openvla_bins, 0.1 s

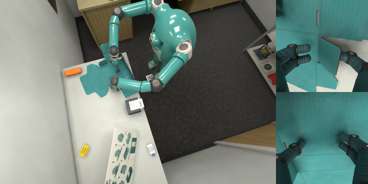R -214 -235 1250, -10 37 92, 48 83 -29, 72, tips 0 -45 145, 12 44 147, -12 44 147. L -211 -70 1189, -19 2 98, 42 90 6, 43, tips 0 31 130, 12 -29 131, -12 -29 131. Base. Camera 1145, -1 -29 -96

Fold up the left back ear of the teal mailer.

128 128 128 128 128 128 156 128 128 128 128 128 128 128 128 128 125 120 125 127 122 130 61 128 125 126 128 130 126 128 131 126 128 128 128
